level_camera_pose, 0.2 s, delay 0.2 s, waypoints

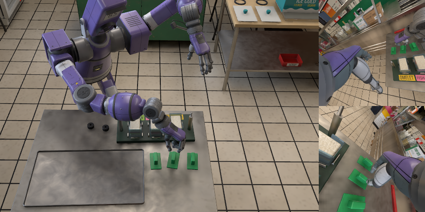R 95 1124 883, -5 97 -25, 99 0 -17, 12, tips 16 28 124, 15 66 125, 6 44 74, -10 40 66. L 185 887 1165, 0 100 0, -50 0 87, 96, tips 15 12 123, 21 -106 124, 4 -106 125, -13 -107 122. Base. Camera 2019, 2 70 71, 100 -3 0
R524781471495597475599500483012t500500500i500500500m500500500r500500500 L546722541500600500450500587096t500500500i500500500m500500500r500500500 B500500500

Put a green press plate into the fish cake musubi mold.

R524783471495597474599500483011i500501500m500500499r501500500
